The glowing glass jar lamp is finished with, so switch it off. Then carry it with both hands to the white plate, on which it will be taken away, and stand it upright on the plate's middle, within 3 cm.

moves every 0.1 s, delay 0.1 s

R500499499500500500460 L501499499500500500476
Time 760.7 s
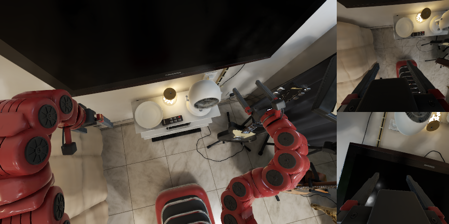C573 R571638318477537590405512471080e561642228 L437636276500600500598500521080e440574228

R497499500501498496460 L502499502502500500500
R492498501502494490460 L504499506504501500500
R484497502504488481460 L508499512508503500500
R476496504506483472460 L512499519512504501500
R470495505508479465460 L517500523515505501500
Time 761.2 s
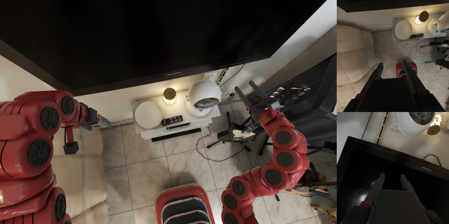C573 R568637319475538589410524464038e562643229 L438636279500600505598499520056e440575228

R466494506509476461469 L519501526517506500500
R466494506509475460500 L519499527518506500500
R466494506509475459500 L519498528519506500500
R467495505509475459500e504496511 L520499527518506500500e510526493
R467495505509475459500e506489518 L520499527518506500500e512529493
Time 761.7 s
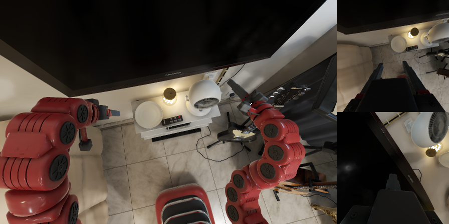C573 R555636322468544584452569446000e564642233 L445636290500596527599496511056e442582224

R469494506508477461500e504487518 L520496528518506500500e518534499
R472495506507479464500 L517497525516505500500e525540503
R473496505507480467500 L516497523515505500500e531542507
R473495505508479466500 L516499522515504500500e537542508
R471494505508477464500 L517500523516504501500e539538506
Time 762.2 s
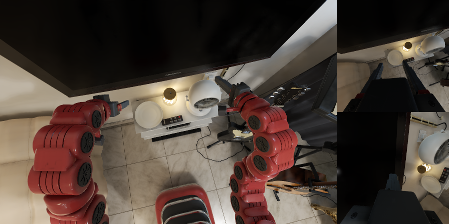C573 R542634325468552579511585448000e565638240 L453635301504587549600494502056e450596223

R469494505508476461500 L518500524517505501500e535534505
R468494506509476460500 L519499525517505501500e533531504
R468494506509476459500 L519498526517505501500e529529505
R468495506509475459500 L519498526518505501500e527529504
R468493507509475459500 L519498526518505501500e524530504
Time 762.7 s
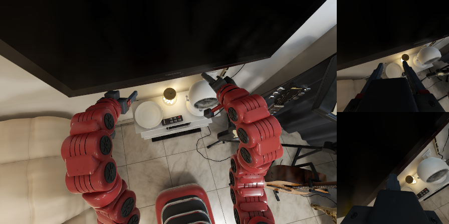C573 R530633328474560575568567471000e560630246 L460635312508574567600495494056e464609225

R468493507509475459500 L518497526518505501500e520530503
R469493506509476459500 L519497525518505501500e516529504
R470493506509477460500 L519496524518505501500e513529504
R475493505508481466500 L516497520515505500500e507525501
R480494504506485474500 L513497515512504500500
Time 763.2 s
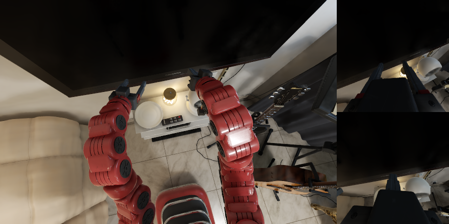C573 R517631331483564575598519506000e546621248 L468635322513556582599498485056e472621226

R488498501504491484500 L508497509
R494499500502495492500
L502498501502500500500
hold
hold
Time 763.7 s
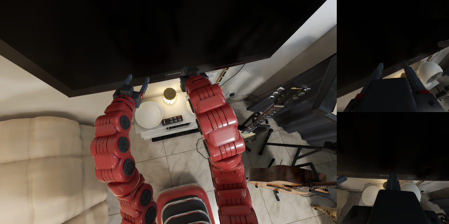C573 R513630332487564576599500517000e539619247 L470634326516549586598499482056e473625226

hold
hold
hold
R501497498 L501498498
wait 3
L501499499
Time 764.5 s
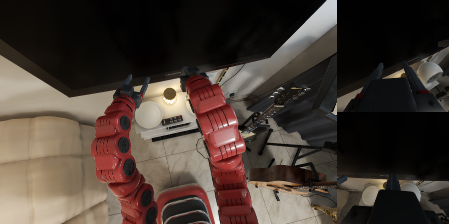C573 R513630332487564576599500517000e539619247 L470634325516549586598499482056e474625226

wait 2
R501499499
R501501499e498502501 L501501498e498503501
R501505499e498506502 L501505498
R500509499e497511501 L501510499e498511501
R500513499e497514501 L500513499e498514501
R500518499e498518501 L501518499e498519501
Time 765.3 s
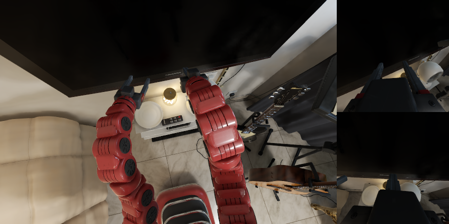C573 R513632332487564576599500517000e539620247 L470636325515549586598500483056e474627226

R501522499e499523501 L500522499e498523500
R500526499e499526500 L501526499e498526500
R501529499e499530500 L500529499e498529500
R500532499e499532500 L501532499e499531500
R501528499e499529500 L501528499e498529501
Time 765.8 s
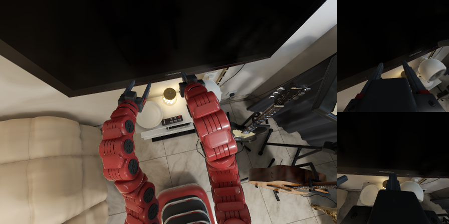C573 R513642332487564576599500517000e539630247 L470647325515549586598499483056e474636226

R501527499e498528501 L501527499e498528501
R500527499e498528501 L500526499e497528501
R500527499e498529501 L500527498e498529501
R500527499e498528501 L500527499e498529501
R501524499e498525501 L501524499e498526501
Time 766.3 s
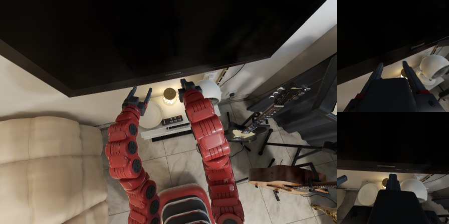C573 R513654332487564576599500517000e539642247 L470659325516549586598499482056e474648226

R501524499e499525501 L501524499e498526501
R500526499e498527501 L501526499e498527501
R500526499e498527501 L500526499e498528501
R501524499e498525501 L500524499e498526501
R501525499e499526501 L500525499e498526500
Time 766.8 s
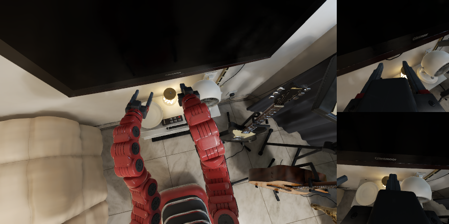C573 R513665332487564576599500517000e539653247 L470669325516549586598499482056e474659226

R501523499e499525501 L501523499e498524501
R500524499e498525501 L501524499e498525500
R500524499e498525501 L500524499e498526500
R500527499e498528501 L500527499e498529501
R500527499e499528501 L500527499e498529500
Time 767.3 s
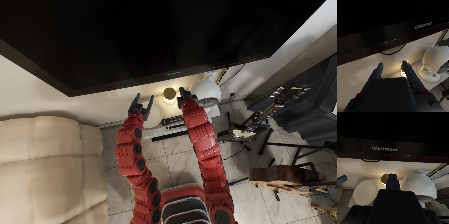C573 R513675332487564576599500517000e539663247 L470680325515549586598500482056e474669226

R501526499e499527501 L501526499e499528500
R501525499e499527501 L501526499e499527500
R500523499e498525501 L500523499e498525500
R500524499e498525501 L500524499e498525500
R500522499e499523500 L500522499e498524501
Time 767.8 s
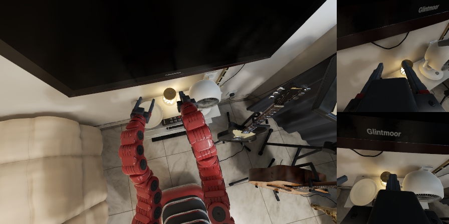C573 R513686332487564576599500517000e539674247 L470691325516549586598500482056e474680226

R501523499e499524500 L500523499e498524501
R501523499e499524501 L501523499e498525501
R500526499e499527501 L501525499e498527501
R500527499e498528501 L501527499e498528500
R500528499e498529501 L500528499e498529500
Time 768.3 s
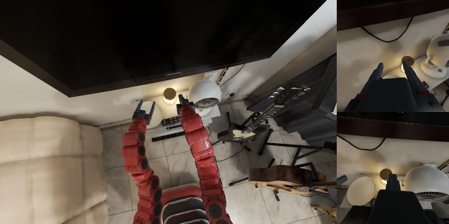C573 R513696332487564576599500517000e539684247 L470701325516549586598500482056e474690226

R501527499e499529501 L500528499e498529501
R501524499e498525501 L500523499e498526501
R501525499e499526501 L501524499e499527501
R500525499e498526501 L501524499e499526501
R500523499e498525501 L501524499e499525501
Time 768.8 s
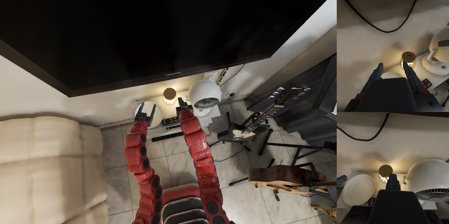C573 R513708332487564576599500517000e539695247 L470712325516549586598500482056e474701226

R500521500e499522501 L501522499e498522500
R500523499e499523501 L500523499e498524500
R501523499e499524501 L500523499e498525501
R500523499e499525501 L500523500e498526501
R501521500e499522501 L501521500e498523501
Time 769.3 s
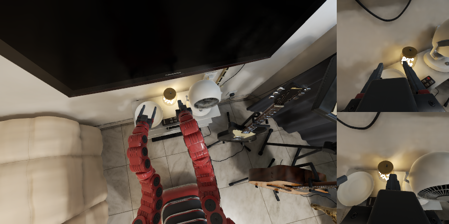C573 R513717332487564576599500517000e539705247 L470722325516549586598499482056e474711226

R500522499e499523501 L500522499e498524501
R500522499e499523501 L500522499e498524500
R500521499e498523501 L500521499e498523501
R501518500e498520501 L501518499e498520501
R501513499e498516501 L500513499e498517501
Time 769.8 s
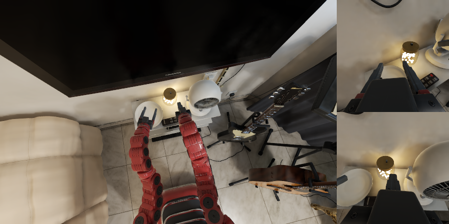C573 R513727332487564576599500517000e539714247 L470731325516549586598499482056e474721226

R500509499e499511501 L500509499
Re498505501
Re498502501 Le498502501
hold
hold
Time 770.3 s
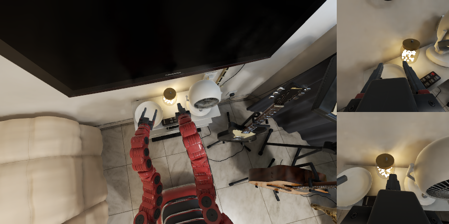C573 R513730332487564576599500517000e539719247 L470734325516549586598499482056e474725226

hold
hold
R499502506 L502502506
R497505513 L505505514
R494509523500499500500 L508509524500499501500
R491512530 L509510532
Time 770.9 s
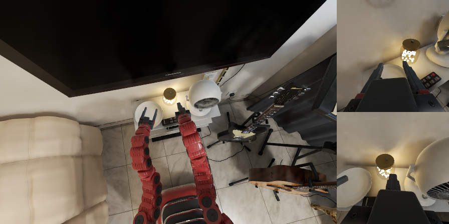C573 R513730334487564576599500517000e538718247 L471735327516549586598499482056e473725227

R489513536500498500500 L511513539
R489515540 L512514542501499500500
R488513540 L510514542501498500500
R489512537501499500500 L510511539
R491506531501499500500e490468517 L508506533501498499500
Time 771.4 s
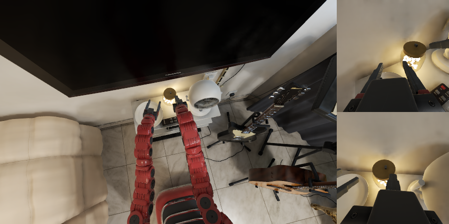C573 R509736349485564575598500519000e531712253 L476741342514550586599501483056e466719235

R492503524e493468516 L505500526
R491501513501499500500e494474509 L504496517
R490498505e493482504 L505496509
R490498499 L506496504500499500500
R489498497 L506499501
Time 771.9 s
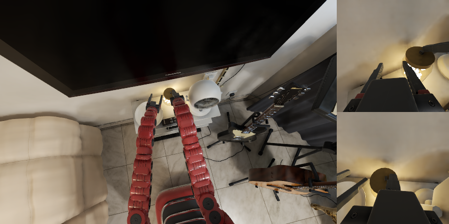C573 R505738358484564575598500520000e527701258 L478742353513549586599500485056e466708243

R487498496 L506498501
R486499495500499500500e493498500 L506497500
R485499495500499500500e494500501 L509498500
R488499496e495499501 L510498500
Re496497501
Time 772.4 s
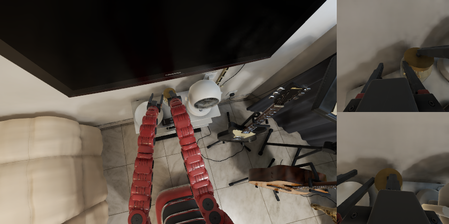C573 R501738357485564576598500520000e525700257 L480743354512550586599500486055e468706245

hold
hold
hold
hold
R500497499 L503498498
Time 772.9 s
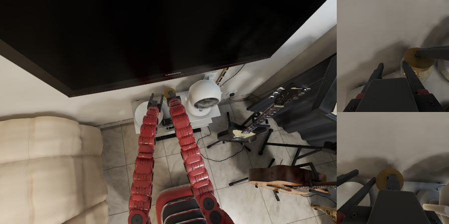C573 R501738357486564576598499519000e524701257 L480743354511550586599501487054e468705245

R508496500500499501500 L498498497
R520494499499504501500 L494498499501499499500
R532493497498510501500 L491498502502497500500
R538497495497515500500 L491497508504494500500
R537499495498516500500 L495497511504493500500
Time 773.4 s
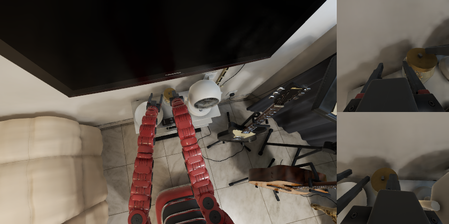C573 R507737357489565576599500514000e526702257 L478743354510549587599500488056e467706245

R526506496497516500500 L497498510503494499500
R514511497498513500500 L500498507502495499500
R501514498498509500500 L503498503501497500500
R494513498 L508498500e509501503
R492510499 L510498499e508509501
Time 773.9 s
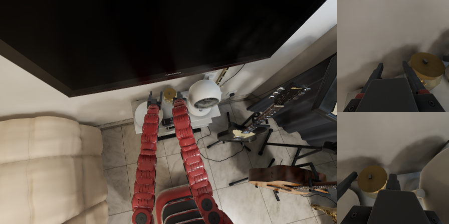C573 R514741356503567574600500496000e524701256 L477743358505546589600500495056e471703247

R489504499 L512498498e507517500
R488501499 L511499498
R488500498 L511498497
R489498498500499500500 L512496497
R489494497 L511493497
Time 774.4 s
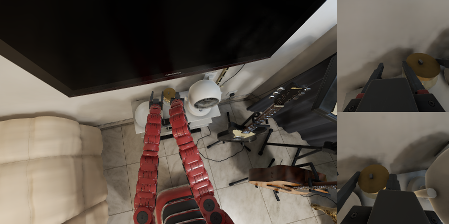C573 R512742356505567574600499494000e522698257 L480742358503546589600501496054e474707247

R488487495 L509485496
R487479494 L508478495
R487474493 L508476494
R488476493 L509478494
R489483494 L509484496
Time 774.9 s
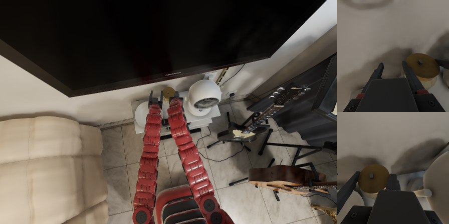C573 R511737355506567574600499494000e521694257 L478737357502546589600501497053e473707246

hold
hold
L512498498
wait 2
R486497494501497502500 L507499493501502499500
R479497489501496502500 L500499487501500499500
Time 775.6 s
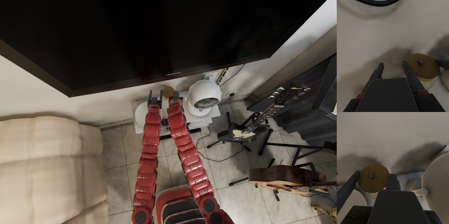C573 R510735355506567574600499494000e521693256 L478734356502546589600501498053e473706245

R468497482501493502500e489524491 L489499478501498498500
R459497476500491501500e487525490 L481497471501496498500
R452497471500490501500 L473497465501494498500
R448497469500489501500 L470497462501493499500
R446498467500489502500 L467498461500493499500
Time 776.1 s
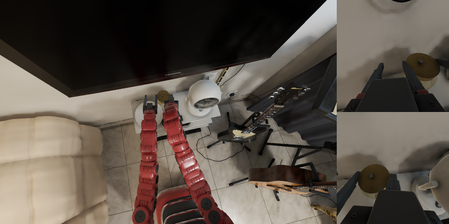C573 R500734348500567574600498501000e518702253 L468734347495545589600501505053e472718239

R445498467500488502500 L467498460500493499500
R445498467500488502500 L467499460500493498500
R446500466500488502500 L468499461501492498500
R450501469500489502500 L472502466501493499500
R456504473500490502500 L478506471501494499500
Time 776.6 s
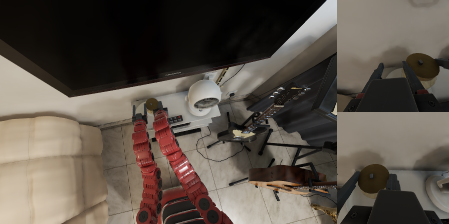C573 R482735336490567574599498514000e511708246 L450734331484546588598501518053e474728231

R467509481 L488512482
R478514487 L498514491
R486515492 L506516498
R490512495 L509513500
R492506496
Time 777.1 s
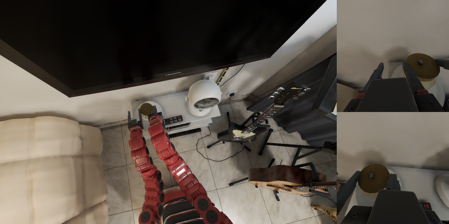C573 R475740331486567573598498520000e508713242 L443739324478545586597501524053e475734227

R494501496 L508502500
R500501498 L503502500
R507501501 L495502498
R518501504 L484502496
R527500506 L476501493
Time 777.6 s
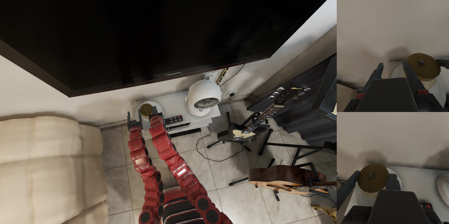C573 R475741331484567573598500521000e509715242 L442741324480545587597500523055e474736226

R525498506 L477497493
hold
hold
hold
R501499499
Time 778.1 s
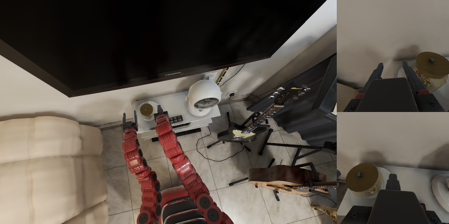C573 R482741333484567573598500522000e514718244 L436741322481545587598500522056e468736225

hold
hold
L501499500
L501498500
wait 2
R505491492500500500540 L502491491500500500524
R510482483500500500540 L503482482
R517470472500500500540 L505470469
R520461466501500500540 L505462462
